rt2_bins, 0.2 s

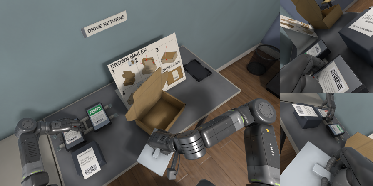R 365 -4 946, -1 0 -100, 73 69 -1, 7, tips 17 30 108, 19 60 110, 6 45 63, -10 43 56, -22 42 51. L 593 385 856, -1 -12 -99, -16 98 -12, 96, tips 15 15 122, 21 -103 125, 4 -99 125, -12 -100 122, -27 -96 107. Base. Camera 192 64 1644, 56 -9 -82, -28 -96 -8

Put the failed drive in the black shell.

0 128 128 128 128 128 128 255 128 128 128 128 128 128 128 128 128 128 128 128 128 128 128 128 128 129 128 128 128 26 128 123 129 128 129 128 128 129 128 128 127 128 128 128 128 128 128 128
